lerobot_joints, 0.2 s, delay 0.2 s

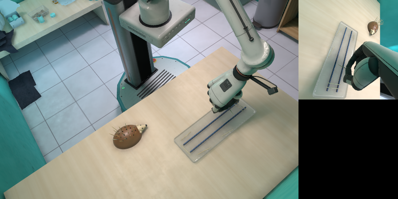R joints 13 39 87 -43 77 90, 625 -189 61, 4 29 -96, -43 -86 -28, 0, tips 24 59 155, 27 75 157, 9 62 97, -14 59 86, -30 57 78. Torso joints 520. Base. Camera 821 -728 954, -44 34 -83, 73 68 -11
{"j1.pos": 13.4, "j2.pos": 39.2, "j3.pos": 86.7, "j4.pos": -43.0, "j5.pos": 77.1, "j6.pos": 89.9, "grip.pos": 0, "thumb_x.pos": 24.4, "thumb_y.pos": 58.9, "thumb_z.pos": 154.5, "index_x.pos": 26.6, "index_y.pos": 74.5, "index_z.pos": 156.7, "middle_x.pos": 9.0, "middle_y.pos": 61.7, "middle_z.pos": 96.8, "ring_x.pos": -13.8, "ring_y.pos": 59.0, "ring_z.pos": 86.3, "little_x.pos": -30.3, "little_y.pos": 57.2, "little_z.pos": 78.3, "t1.pos": 520.5, "forward.pos": 0.0, "left.pos": 0.0, "turn_left.pos": 0.0}

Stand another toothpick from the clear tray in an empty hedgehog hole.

{"j1.pos": 21.2, "j2.pos": 44.6, "j3.pos": 75.9, "j4.pos": -37.6, "j5.pos": 93.9, "j6.pos": 78.8, "grip.pos": 0, "thumb_x.pos": 25.3, "thumb_y.pos": 63.7, "thumb_z.pos": 152.4, "index_x.pos": 27.5, "index_y.pos": 69.8, "index_z.pos": 154.6, "middle_x.pos": 9.0, "middle_y.pos": 61.7, "middle_z.pos": 99.8, "ring_x.pos": -13.8, "ring_y.pos": 58.0, "ring_z.pos": 88.3, "little_x.pos": -30.2, "little_y.pos": 56.2, "little_z.pos": 80.3, "t1.pos": 520.5, "forward.pos": 0.1, "left.pos": 0.2, "turn_left.pos": 0.0}
